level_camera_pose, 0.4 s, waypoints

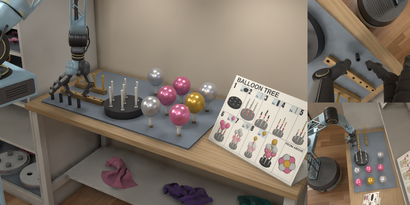R -369 821 1837, -8 100 -1, -99 -8 -13, 42, tips 0 -34 176, 30 125 157, 0 31 178, -30 124 157. Camera 910, 0 43 90, 100 0 0
R408705709492600499401492487042t500500500i500500500m500500500r500500500

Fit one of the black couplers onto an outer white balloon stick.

R408706709492600499401492487042t500501500i500501500
